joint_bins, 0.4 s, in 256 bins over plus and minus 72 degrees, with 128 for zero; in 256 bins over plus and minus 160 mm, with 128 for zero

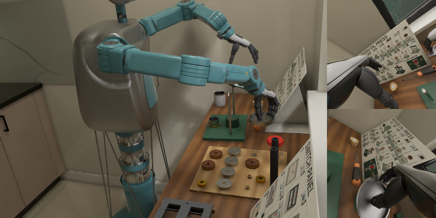R joints 89 25 -106 76 70 -36 29, 599 -84 106, 0 0 -100, 82 57 0, 48, tips 15 16 124, 24 78 125, 7 79 125. L joints 111 40 -106 108 62 -71 80, 543 165 262, 0 0 -100, -100 -8 0, 96, tips 15 12 123, 24 -105 124, 6 -106 125. Torso joints 339. Base. Camera 380 -1303 680, -14 91 -39, 99 10 -12

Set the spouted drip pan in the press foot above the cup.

125 121 133 116 162 128 74 87 128 128 128 128 128 128 128 128 128 128 128 128 128 128 128 128 255 128 128 128 128 128 128 128 128 128 128 128 128 128
